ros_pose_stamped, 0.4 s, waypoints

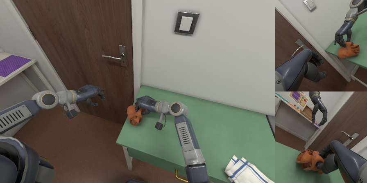R 492 86 863, 15 40 -90, 32 84 43, 8, tips 14 28 124, 21 52 125, 4 50 125, -12 47 122, -28 90 109. L 459 282 943, 28 -19 -94, -79 51 -34, 28, tips 15 -25 125, 21 -68 125, 4 -68 125, -13 -69 121, -28 -71 109. Base. Camera 110 17 1455, 65 13 -75, 19 -98 0
right_pose: {position: {x: 0.4921, y: 0.0855, z: 0.8630}, orientation: {x: 0.178, y: 0.959, z: 0.218, w: 0.039}}
right_gripper: {position: 0.0082}
right_thumb: {thumb_x: 0.0141, thumb_y: 0.0277, thumb_z: 0.1240}
right_index: {index_x: 0.0206, index_y: 0.0515, index_z: 0.1254}
right_middle: {middle_x: 0.0042, middle_y: 0.0504, middle_z: 0.1254}
right_ring: {ring_x: -0.0122, ring_y: 0.0473, ring_z: 0.1220}
right_little: {little_x: -0.0277, little_y: 0.0901, little_z: 0.1089}
left_pose: {position: {x: 0.4586, y: 0.2822, z: 0.9432}, orientation: {x: -0.469, y: 0.866, z: -0.154, w: 0.080}}
left_gripper: {position: 0.0279}
left_thumb: {thumb_x: 0.0150, thumb_y: -0.0252, thumb_z: 0.1245}
left_index: {index_x: 0.0212, index_y: -0.0683, index_z: 0.1254}
left_middle: {middle_x: 0.0041, middle_y: -0.0680, middle_z: 0.1252}
left_ring: {ring_x: -0.0126, ring_y: -0.0690, ring_z: 0.1214}
left_little: {little_x: -0.0279, little_y: -0.0712, little_z: 0.1094}
base: {forward: 0.0000, left: 0.0000, turn_left: 0.000}

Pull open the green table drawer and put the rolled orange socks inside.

right_pose: {position: {x: 0.4920, y: 0.0880, z: 0.9241}, orientation: {x: 0.179, y: 0.968, z: 0.174, w: 0.029}}
right_gripper: {position: 0.0000}
right_thumb: {thumb_x: 0.0170, thumb_y: 0.0460, thumb_z: 0.1191}
right_index: {index_x: 0.0200, index_y: 0.0420, index_z: 0.1217}
right_middle: {middle_x: 0.0044, middle_y: 0.0444, middle_z: 0.1224}
right_ring: {ring_x: -0.0122, ring_y: 0.0471, ring_z: 0.1220}
right_little: {little_x: -0.0275, little_y: 0.0903, little_z: 0.1090}
left_pose: {position: {x: 0.4585, y: 0.2822, z: 0.9434}, orientation: {x: -0.469, y: 0.866, z: -0.154, w: 0.080}}
left_gripper: {position: 0.0285}
left_thumb: {thumb_x: 0.0152, thumb_y: -0.0248, thumb_z: 0.1247}
left_index: {index_x: 0.0212, index_y: -0.0684, index_z: 0.1259}
left_middle: {middle_x: 0.0041, middle_y: -0.0683, middle_z: 0.1258}
left_ring: {ring_x: -0.0126, ring_y: -0.0689, ring_z: 0.1214}
left_little: {little_x: -0.0279, little_y: -0.0710, little_z: 0.1093}
